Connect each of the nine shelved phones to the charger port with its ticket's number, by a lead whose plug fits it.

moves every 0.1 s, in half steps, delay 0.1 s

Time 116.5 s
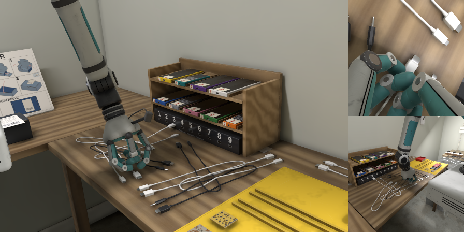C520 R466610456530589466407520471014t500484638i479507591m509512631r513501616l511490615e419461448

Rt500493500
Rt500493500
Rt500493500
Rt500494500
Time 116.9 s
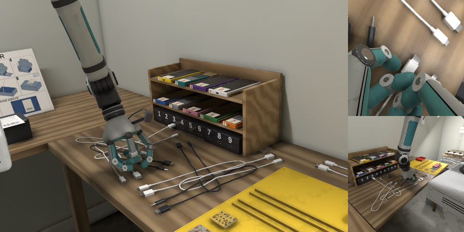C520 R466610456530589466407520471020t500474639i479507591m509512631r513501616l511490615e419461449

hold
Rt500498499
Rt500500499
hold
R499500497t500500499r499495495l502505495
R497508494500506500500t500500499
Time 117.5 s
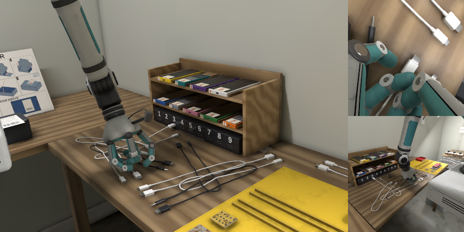C520 R466610456530589466407520471024t500469638i479507591m509512631r513501616l511490615e419461449

R496518491500514500500t500501499
R496520491500514500500t500501499
R497516494502508501500t500501499
R497508496t500501499
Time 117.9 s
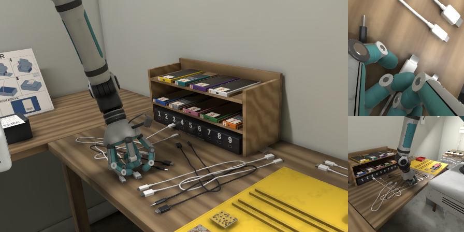C520 R465614455527589463405520478023t500470637i479507591m508512630r513501616l510490615e422463450

Rt500501498
Rt500502499
Rt500502499
Rt500507500
Rt500503503
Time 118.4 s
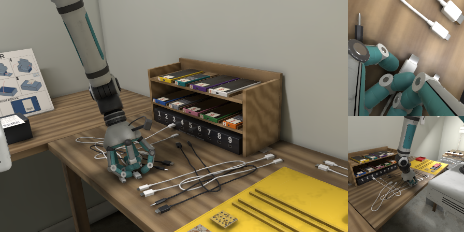C520 R465615455527589463404520479020t500473635i479507591m509511630r513501616l510490615e422464451

Rt500503503
Rt500509497
Rt500510496
R497502496500500500500t500510495
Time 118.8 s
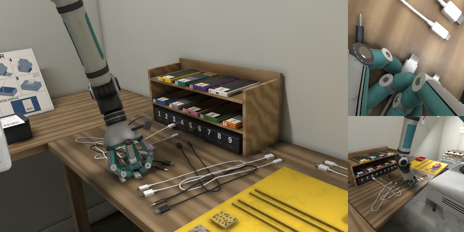C520 R465615455527589464404520479014t500483634i479507591m509511630r513501616l510490615e422464451

R499500497t500509495
Rt500509495
hold
hold
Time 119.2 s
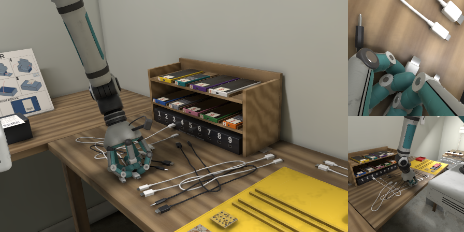C520 R465615455527589463404520479014t500484634i479507591m509512631r513501616l510490615e422464451

Rm496496496
R497502496
R497504496
hold
hold
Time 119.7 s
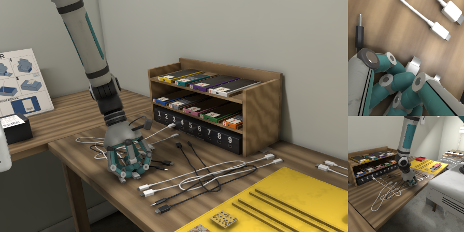C520 R465615455527589463404520479013t500485634i479507591m509513631r513501616l510490615e422464451

R497502496m497497497
R497494496
R497484496
R499474497m498496497
R499474497
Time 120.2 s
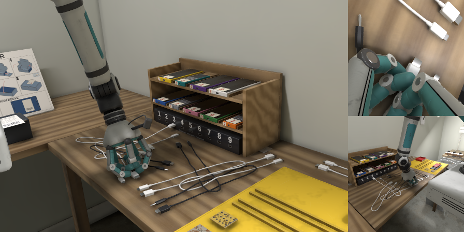C520 R465613455527589463404520479013t500487633i479507591m509515632r513501616l510490615e422463450

R499484497
hold
Rm497495496
Rt500504497
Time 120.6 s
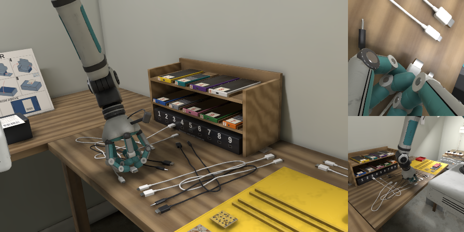C520 R465610455527589463404520479013t500488633i479507591m509515632r513501616l510490615e420461448

R497498496m497496496
R488500493500496500500
R476500489500492500500
R466502483500486500500
